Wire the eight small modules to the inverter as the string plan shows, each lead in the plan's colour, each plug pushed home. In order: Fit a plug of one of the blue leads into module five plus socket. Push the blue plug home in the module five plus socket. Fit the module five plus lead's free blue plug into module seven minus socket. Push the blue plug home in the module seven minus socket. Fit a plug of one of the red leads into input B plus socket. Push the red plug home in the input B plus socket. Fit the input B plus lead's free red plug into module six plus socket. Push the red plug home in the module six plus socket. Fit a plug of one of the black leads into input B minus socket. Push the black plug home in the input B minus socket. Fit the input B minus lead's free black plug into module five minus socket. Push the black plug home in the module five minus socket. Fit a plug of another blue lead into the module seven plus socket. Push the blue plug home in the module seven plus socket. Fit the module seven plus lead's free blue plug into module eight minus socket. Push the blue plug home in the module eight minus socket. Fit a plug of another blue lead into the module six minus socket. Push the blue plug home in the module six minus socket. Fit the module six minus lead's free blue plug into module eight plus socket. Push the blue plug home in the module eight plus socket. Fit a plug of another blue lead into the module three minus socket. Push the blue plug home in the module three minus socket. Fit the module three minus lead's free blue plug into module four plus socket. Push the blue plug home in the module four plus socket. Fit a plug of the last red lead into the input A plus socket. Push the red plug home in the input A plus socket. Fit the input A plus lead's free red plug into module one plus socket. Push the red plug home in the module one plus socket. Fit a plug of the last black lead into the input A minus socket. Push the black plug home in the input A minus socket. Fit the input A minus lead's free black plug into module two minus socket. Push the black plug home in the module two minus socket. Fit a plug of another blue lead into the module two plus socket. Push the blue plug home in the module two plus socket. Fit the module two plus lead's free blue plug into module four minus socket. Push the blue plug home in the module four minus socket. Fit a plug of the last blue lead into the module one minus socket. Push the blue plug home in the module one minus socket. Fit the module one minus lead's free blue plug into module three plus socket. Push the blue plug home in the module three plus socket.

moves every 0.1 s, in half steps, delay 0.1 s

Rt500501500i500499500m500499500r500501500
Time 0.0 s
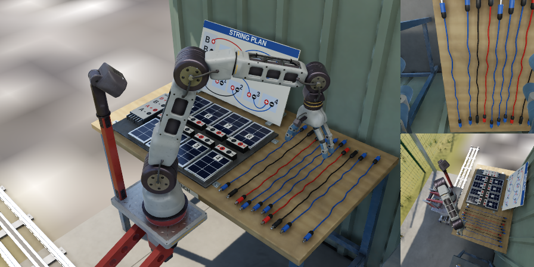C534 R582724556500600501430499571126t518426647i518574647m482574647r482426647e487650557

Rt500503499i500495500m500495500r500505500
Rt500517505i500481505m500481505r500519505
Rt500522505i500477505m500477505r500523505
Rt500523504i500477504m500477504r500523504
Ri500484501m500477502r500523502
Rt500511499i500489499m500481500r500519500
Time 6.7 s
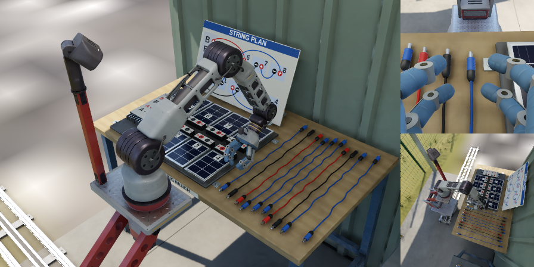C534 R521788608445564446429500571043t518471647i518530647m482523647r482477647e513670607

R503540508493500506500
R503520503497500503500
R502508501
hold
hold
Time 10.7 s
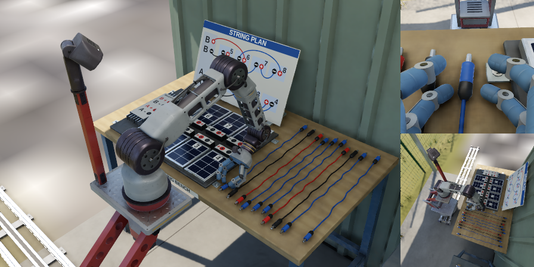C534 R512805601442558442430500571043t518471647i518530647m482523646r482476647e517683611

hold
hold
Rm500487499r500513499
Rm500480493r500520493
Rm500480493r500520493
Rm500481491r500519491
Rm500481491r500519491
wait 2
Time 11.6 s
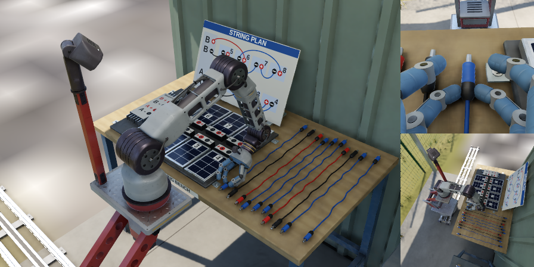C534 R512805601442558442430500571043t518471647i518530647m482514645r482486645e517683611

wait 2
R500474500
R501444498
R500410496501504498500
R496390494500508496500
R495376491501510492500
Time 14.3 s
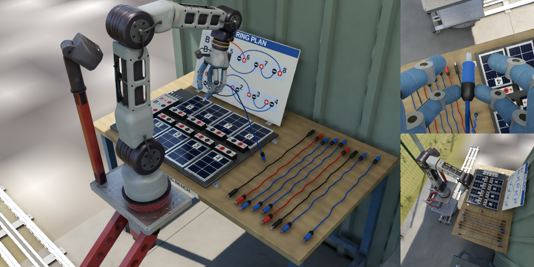C534 R499691600473594481449502586043t518471647i518530647m482514645r482486645e447612552

R476456496507498492500
R476458496508500490500
R473456493510500487500
R463452489511498479500
R452448485514496471500
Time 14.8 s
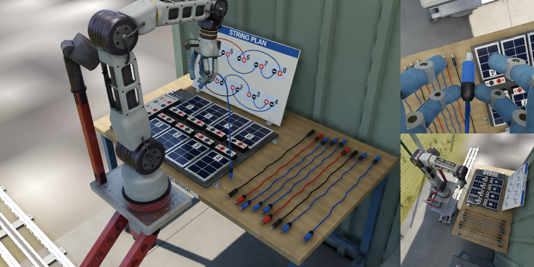C534 R492680599482598488448501585043t518471647i518530647m482514645r482486645e436612543

R441446480518494466500
R432452481521490465500
R432472496517484470500
R440496521508478480500
R450526553499476487500
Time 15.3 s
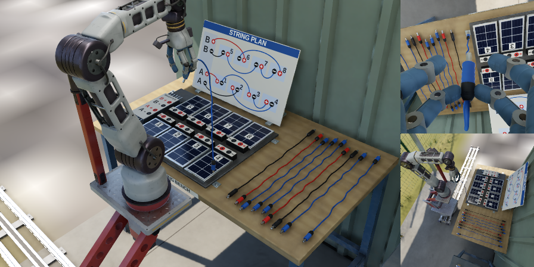C534 R477670597511599503441504580043t518471647i518530647m482514645r482486645e420617518

R457548573494476489500
R466566590490480487500
R470572594488484487500
R476576596489488485500
R479576595491492485500
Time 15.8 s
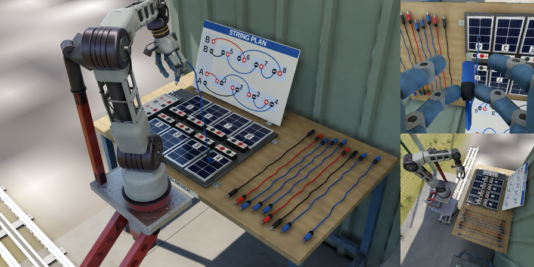C534 R468684617522597497429518568043t518471647i518530647m482514645r482486645e435614523

R479576595495494485500
R479578595498494484500
R479578595500494483500
R479578595502496484500
R479578595505496487500
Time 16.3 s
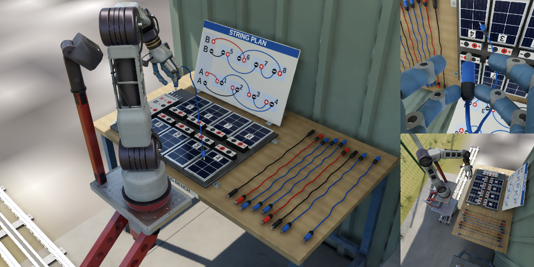C534 R462704641537593494429532563043t518471647i518530647m482514645r482486645e440612553

R479580593507496488500
R479580593509498489500
R479578593511498489500
R480578596515498491500
R480578596516498493500
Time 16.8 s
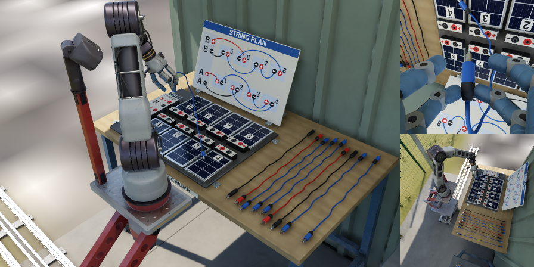C534 R457725665547588501432535564043t518471647i518530647m482514645r482486645e437618582

R481578594517498494500
R481578594519498497500
R486580593520500498500
R489580595520500499500
R494580595521500502500
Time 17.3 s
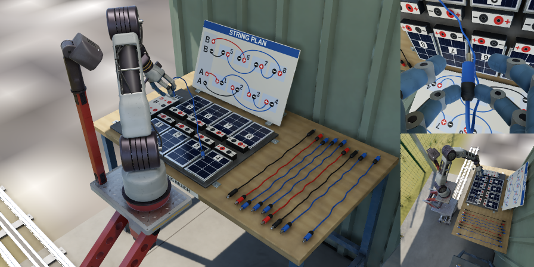C534 R452745690550585514433529568043t518471647i518530647m482514645r482486645e432630606

R498580596523502503500
R503580598524504505500
R506582597523504507500
R512580593523504507500
R515574586521504506500
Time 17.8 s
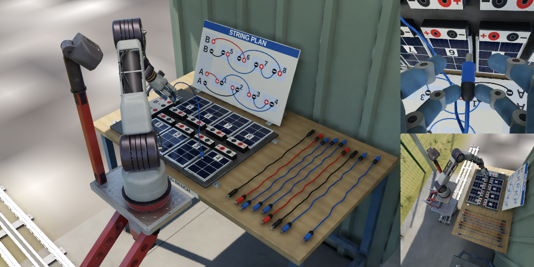C534 R451767714548584528434513574043t518471647i518530647m482514645r482486645e430648626

R516568567517502505500
R514560545511502505500
R514548525
R512536513
R507520505
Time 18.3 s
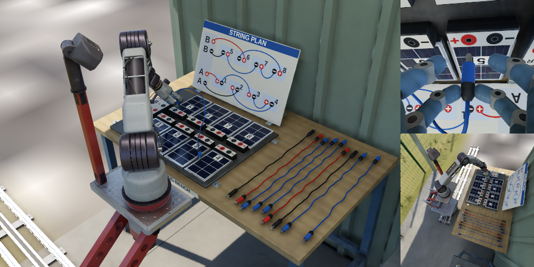C534 R454783727545582534435504576043t518471647i518530647m482514645r482486645e432664638

hold
hold
hold
hold
R500508500499500497500
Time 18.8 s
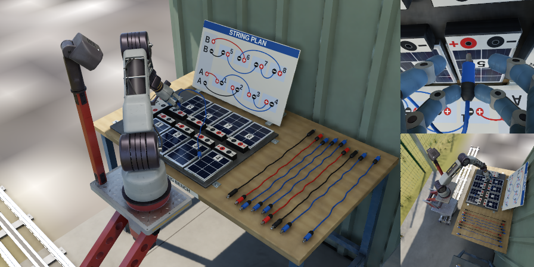C534 R454784728545582535435503576043t518471647i518530647m482514645r482486645e432666639

R500516500498500495500
R500522500
R500518500
R500516500
R500510500
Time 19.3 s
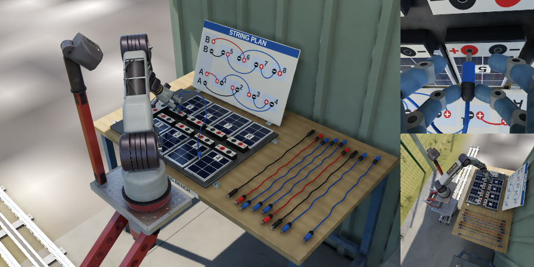C534 R455788728547581534435506576043t518471647i518530647m482514645r482486645e431669640

R500508500
R500506500
R500508500
R500506500
hold
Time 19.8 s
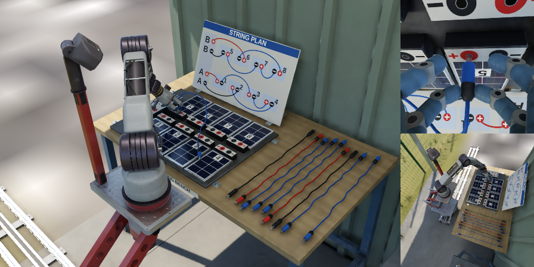C534 R455791728547581534435505576043t518471647i518530647m482514645r482486645e431670641

R500502500
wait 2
R502506501
R502512501
R502518501
R500520500
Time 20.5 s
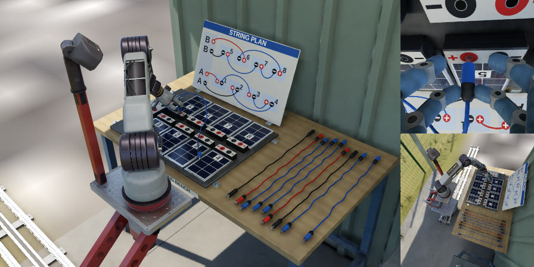C534 R455791728547581534435505576043t518471647i518530647m482514644r482486644e431671642

R502522501
R503518499
R503520499
R502520496
R501520498
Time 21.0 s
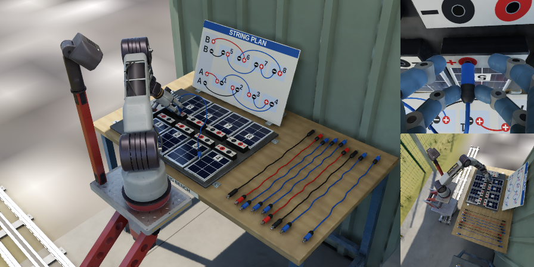C534 R455793728548581535435505576043t518471647i518530647m482514644r482487644e431673642

hold
hold
hold
R502508494
R500502494
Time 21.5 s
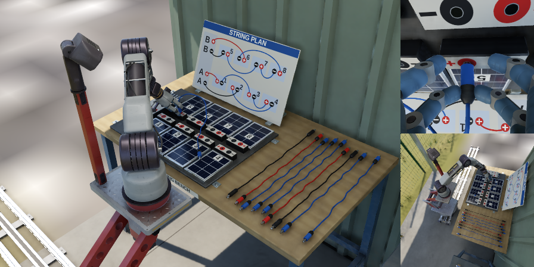C534 R455794728548581535435505576043t518471647i518530647m482514643r482486643e431673643

R502500496
hold
hold
hold
Rm500511500r500489500
Rm500509498r500491498
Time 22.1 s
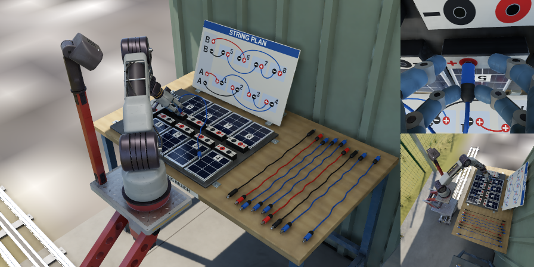C534 R454793728547581534435505576043t518471647i518530647m482514644r482486644e431672642

hold
Rm500509500r500491500
Rm500503503r500496503
Rm500500504r500499504
Rr500502503
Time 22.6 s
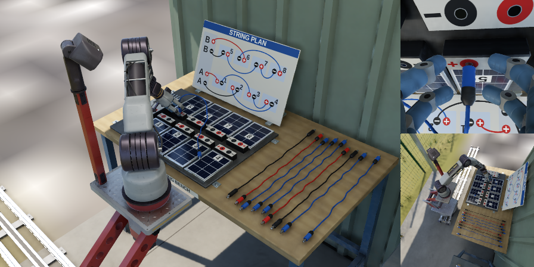C534 R455794728547581534435506576043t518471647i518530647m482525643r482475643e431673642

hold
hold
hold
R501478503505500504500
R503460503508500507500
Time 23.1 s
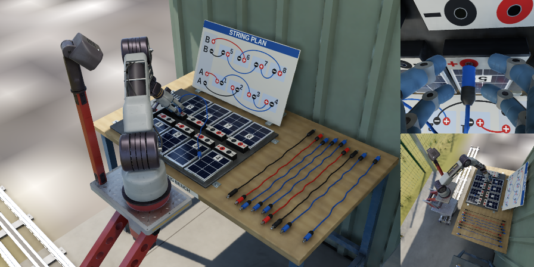C534 R455794728547581534435505576043t518471647i518530647m482523646r482477646e431673642

R503464503506500507500
hold
R500500500
hold
Rm500490501r500509501
Rm500480493r500519493
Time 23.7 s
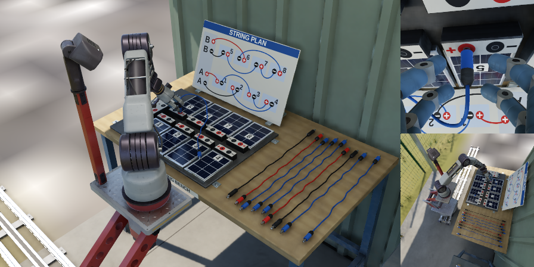C534 R455788728544582537435500576043t518471647i518530647m482523646r482477646e433668640

Rm500480493r500520493
Rm500481491r500519491
Rm500482490r500518490
Rm500482490r500518490
Rr500518490
Rm500482490
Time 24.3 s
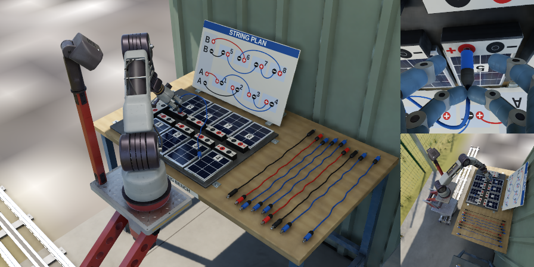C534 R455788728544582537435500576043t518471647i518530647m482507642r482492642e433668640

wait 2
R498508499
R497516497
R497524497m500482490r500518490
R500532496r500518490
R502536496
R503536497
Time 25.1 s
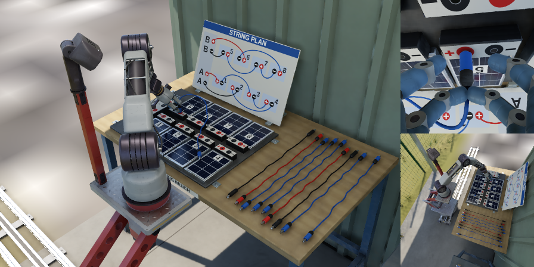C534 R454790728544581538435500576043t518471647i518530647m482506641r482493641e432669641

R502532496m500483491
R502530496
R500514496
R499500493
R498496495
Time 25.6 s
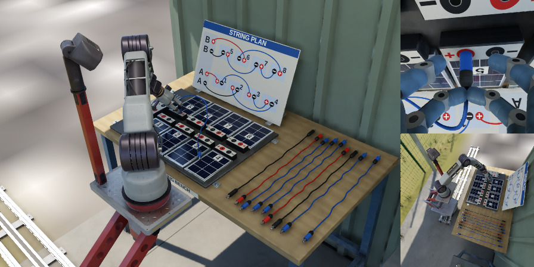C534 R455790728545581538435500576043t518471647i518530647m482506640r482493640e432669641

hold
Rr500517490
hold
Rm500507505r500493505
Rm500517506r500484506
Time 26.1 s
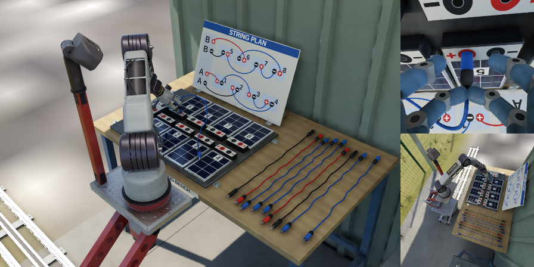C534 R454790728544582537435500576043t518471647i518530647m482506641r482493641e432669640

Rm500518506
Rm500515503r500487503
Rm500506501r500494501
Rm500501500r500498500
hold
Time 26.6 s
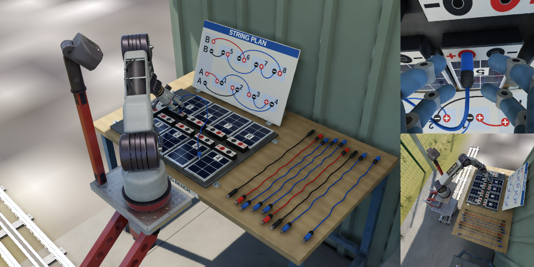C534 R454790728544582537435500576043t518471647i518530647m482524647r482477647e432668640

hold
hold
hold
R502498501
R504498502
R503498503
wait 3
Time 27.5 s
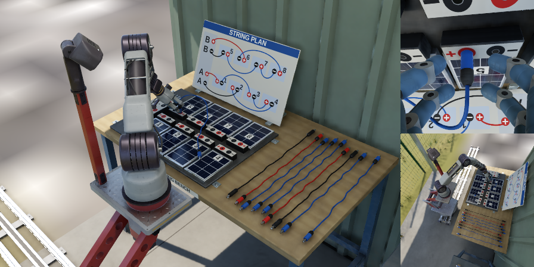C534 R455789728544582537435500576043t518471647i518530647m482523647r482477647e433669640

Rm500486499r500513499
Rm500480493r500520493
Rm500480493r500520493
Rm500481491r500519491
Rm500482490r500518490
R500498500m500482490r500518490
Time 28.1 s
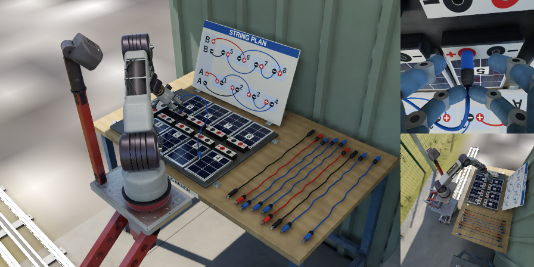C534 R455790728544582537435500576043t518471647i518530647m482508643r482492643e433669640

Rm500482490r500518490
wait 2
R500502500r500518490
R501506498
R501510498m500482490
R501514498
R501518498
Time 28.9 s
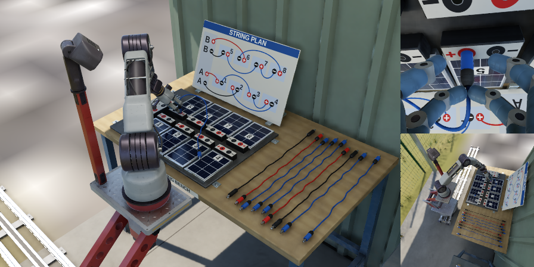C534 R455790728544582537435500576043t518471647i518530647m482508643r482492643e433669641

R501520498
R501520498
R501518498
R499510497r500519490
R500502496
R500500496
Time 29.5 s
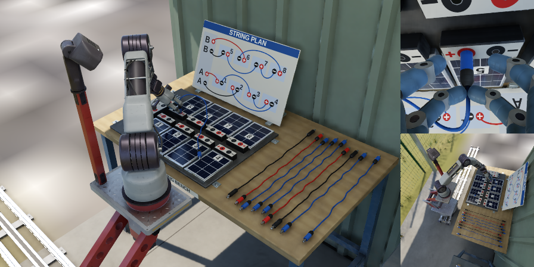C534 R455790728545581538435500576043t518471647i518530647m482508642r482491642e432669641

hold
hold
Rm500511500r500489500
Rm500509498r500491498
Rm500509498r500490499
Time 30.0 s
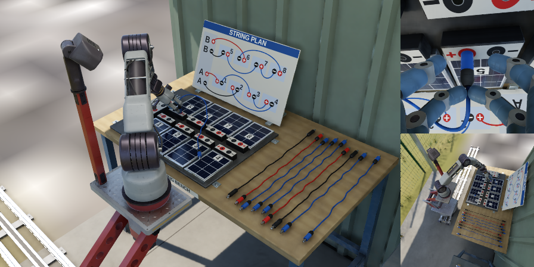C534 R455790728544582537435500576043t518471647i518530647m482508642r482491642e433669640

Rm500514502r500487503
Rm500509505r500492505
Rm500505504r500496504
Rm500501503r500499503
hold
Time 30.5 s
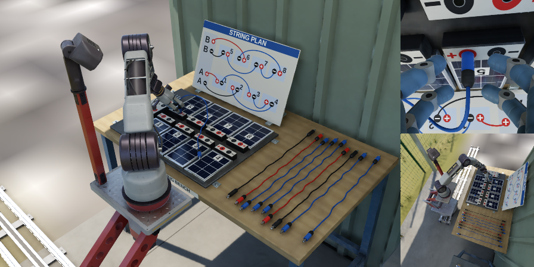C534 R455790728544582537435500576043t518471647i518530647m482524645r482477645e433669640

Rm500499501r500500501
Rr500501500
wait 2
R487482490
R475464477498498499500
R465452460491492494500
R465452449481484488500
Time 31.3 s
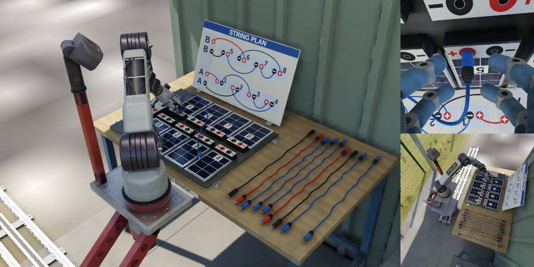C534 R452786726544582537435501576043t518471647i518530647m482523646r482477646e431665638

R466452441471476482500
R471456434462470478500
R472460430454466479500
R472460430449464481500
R473460433448464485500
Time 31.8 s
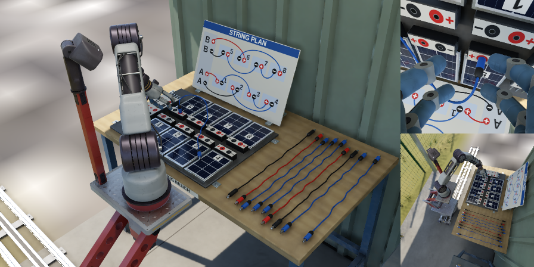C534 R444775710549583526422529556043t518471647i518530647m482523646r482477646e425653630

R475458434449466488500
R480456433449466492500
R487454432447466498500
R502452432445468503500
R515452431445472508500
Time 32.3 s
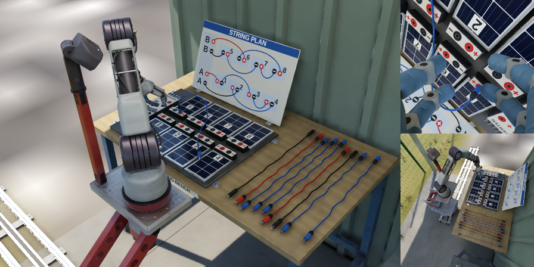C534 R439764692552585504415551510043t518471647i518530647m482523646r482477646e422645622

R533454436445474514500
R546456441444478520500
R560462449447482528500
R568468456452486532500
R566476466462488534500
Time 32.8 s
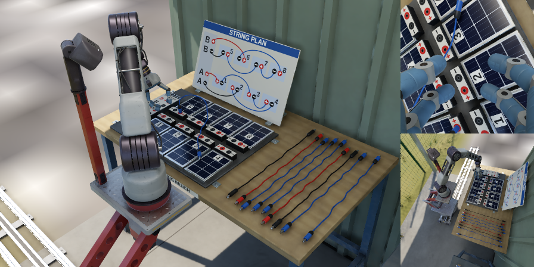C534 R447752675541587474411533468043t518471647i518530647m482523646r482477646e431639617

R555482475470490531500
R540488482479494524500
R526492489487496516500
R514496493494498509500
hold
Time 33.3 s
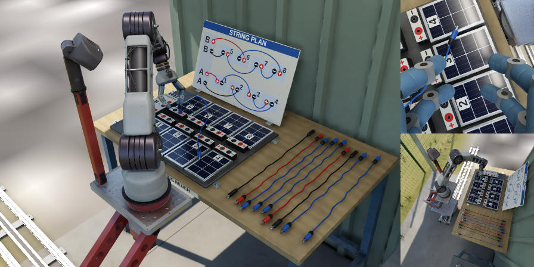C534 R459748668523587456410502457043t518471647i518530647m482523646r482477646e442639618

hold
hold
R513518499492506499500
R529538497486512497500
R546564497480520496500
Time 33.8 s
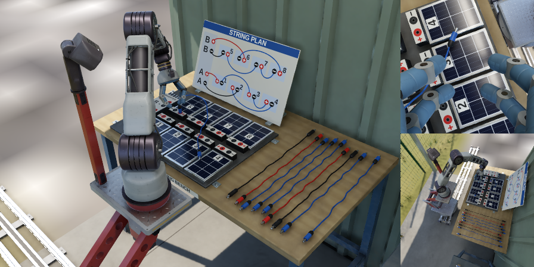C534 R460748668521586454409500458043t518471647i518530647m482523646r482477646e444640619

R555574492478526495500
R565588494474528494500
R567590490475528492500
R558596489475526492500
R547594487477522493500
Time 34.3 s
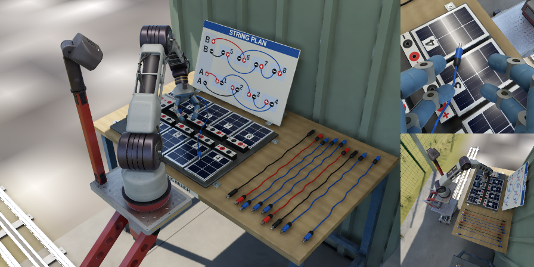C534 R474768666513574434402498479043t518471647i518530647m482523646r482477646e455661635

R531584487478516495500
R518570488482512497500
R509554489486508497500
R503538493491504496500
R502518496
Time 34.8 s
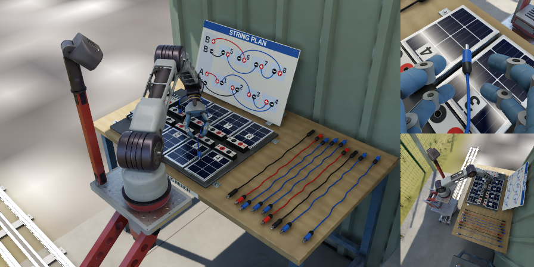C534 R482787662505560420400499494043t518471647i518530647m482523646r482477646e463684645

hold
R500500500
hold
R499504497
R500516483504500502500
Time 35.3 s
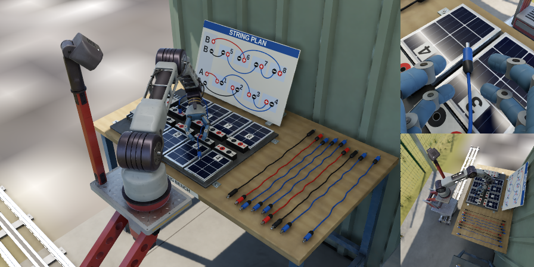C534 R482790661505558419400500494043t518471647i518530647m482523646r482477646e463687646

R502532468506500500500
R504536458506500500500
R503534456506500500500
R504520458
R504510465
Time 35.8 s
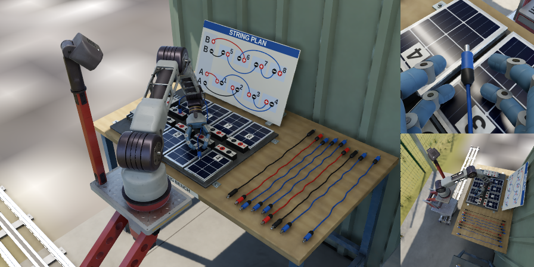C534 R482797653505562422400500494043t518471647i518530647m482523646r482477646e465685644

R502504479
hold
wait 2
Rm500486498r500514498
Rm500480493r500520493
Rm500480492r500520492
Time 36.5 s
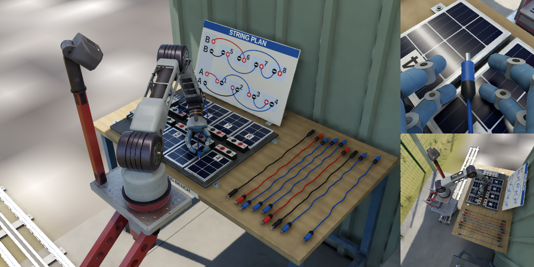C534 R483798649505562422400500494043t518471647i518530647m482517646r482483646e466682643

Rm500481491r500519491
Rm500481491r500519491
Rm500481491
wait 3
R501476503504502502500
R503454503509506504500
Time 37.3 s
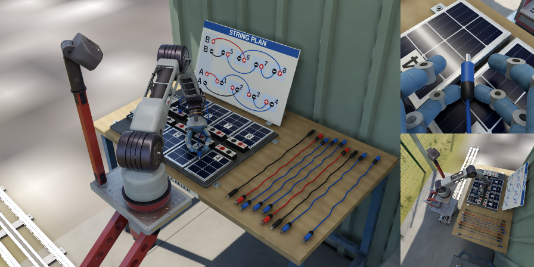C534 R483798649505562422400500494043t518471647i518530647m482514644r482486644e466682643

R506446507526514506500
R509454510540522508500
R513458512548526509500
R511464515551528508500
R510466517550530503500
